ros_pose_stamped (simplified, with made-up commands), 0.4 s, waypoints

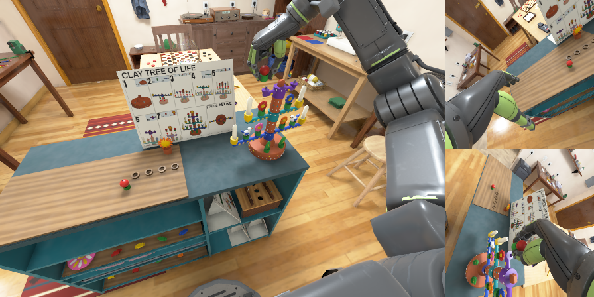R 538 -285 327, 8 -9 -99, 42 91 -5, 15, tips 15 32 125, 24 62 125, 6 62 126, -10 43 56, -22 41 51. L 377 398 265, 1 0 -100, -100 0 -1, 96, tips 15 12 123, 21 -106 124, 4 -106 125, -13 -107 122, -28 -104 102. Base. Camera 99 -24 531, 67 -21 -71, -30 -95 0
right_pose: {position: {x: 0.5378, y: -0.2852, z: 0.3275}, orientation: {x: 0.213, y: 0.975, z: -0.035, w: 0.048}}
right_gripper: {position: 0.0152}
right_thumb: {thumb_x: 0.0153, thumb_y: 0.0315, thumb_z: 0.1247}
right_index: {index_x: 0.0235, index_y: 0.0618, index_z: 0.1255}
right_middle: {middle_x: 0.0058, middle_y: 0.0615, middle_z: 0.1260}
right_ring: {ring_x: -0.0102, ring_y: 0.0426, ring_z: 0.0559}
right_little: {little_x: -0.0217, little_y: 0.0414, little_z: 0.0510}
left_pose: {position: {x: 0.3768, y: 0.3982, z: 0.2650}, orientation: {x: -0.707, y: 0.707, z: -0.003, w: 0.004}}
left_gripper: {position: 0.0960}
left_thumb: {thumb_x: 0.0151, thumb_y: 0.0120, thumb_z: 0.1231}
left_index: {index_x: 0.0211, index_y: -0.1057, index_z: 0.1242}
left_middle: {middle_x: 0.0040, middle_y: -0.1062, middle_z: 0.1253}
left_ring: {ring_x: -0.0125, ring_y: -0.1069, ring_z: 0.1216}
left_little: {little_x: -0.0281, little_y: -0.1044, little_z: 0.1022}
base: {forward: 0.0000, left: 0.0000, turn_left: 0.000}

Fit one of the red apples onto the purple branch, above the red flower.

right_pose: {position: {x: 0.5468, y: -0.3033, z: 0.3171}, orientation: {x: 0.187, y: 0.974, z: -0.021, w: 0.126}}
right_gripper: {position: 0.0000}
right_thumb: {thumb_x: 0.0159, thumb_y: 0.0446, thumb_z: 0.1208}
right_index: {index_x: 0.0224, index_y: 0.0549, index_z: 0.1236}
right_middle: {middle_x: 0.0058, middle_y: 0.0547, middle_z: 0.1231}
right_ring: {ring_x: -0.0105, ring_y: 0.0429, ring_z: 0.0557}
right_little: {little_x: -0.0213, little_y: 0.0413, little_z: 0.0510}
left_pose: {position: {x: 0.3767, y: 0.3977, z: 0.2652}, orientation: {x: -0.707, y: 0.707, z: -0.002, w: 0.005}}
base: {forward: 0.0000, left: 0.0002, turn_left: 0.000}
